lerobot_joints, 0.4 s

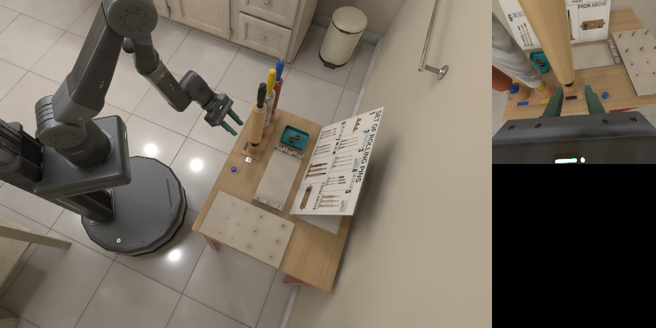R joints -7 51 114 -121 39 -17, 583 -25 162, 57 -47 -67, -64 -77 -1, 38. Torso joints 486. Base. Camera 454 -541 1092, 13 36 -92, 97 -24 4
{"j1.pos": -6.8, "j2.pos": 50.6, "j3.pos": 114.1, "j4.pos": -120.8, "j5.pos": 38.8, "j6.pos": -17.1, "grip.pos": 35, "t1.pos": 486.3, "forward.pos": 0.0, "left.pos": 0.0, "turn_left.pos": 0.0}

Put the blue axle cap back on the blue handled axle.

{"j1.pos": 2.7, "j2.pos": 60.8, "j3.pos": 118.1, "j4.pos": -140.9, "j5.pos": 47.2, "j6.pos": -0.6, "grip.pos": 35, "t1.pos": 486.3, "forward.pos": 0.1, "left.pos": 0.1, "turn_left.pos": 0.0}
